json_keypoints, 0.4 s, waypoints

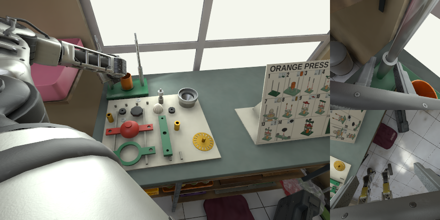R 505 -212 407, 0 0 -100, 0 -100 0, 110. L 382 668 90, 13 76 -64, 99 -16 0, 36. Base. Head 41 48. Camera 99 52 539, 50 44 -74, 66 -75 0
{"right": {"points": [504.2, -212.3, 526.8, 504.5, -147.0, 407.0, 504.5, -277.0, 406.6]}, "left": {"points": [366.9, 576.9, 166.8, 409.8, 663.4, 90.2, 354.4, 672.5, 90.2]}, "base": [0.0, 0.0, 0.000], "head": [0.722, 0.837]}

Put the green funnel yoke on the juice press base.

{"right": {"points": [504.3, -212.3, 526.7, 504.6, -147.0, 406.9, 504.6, -277.0, 406.5]}, "left": {"points": [363.9, 553.8, 174.7, 404.0, 640.7, 97.1, 348.3, 647.3, 96.0]}, "base": [0.0, 0.1, 0.000]}
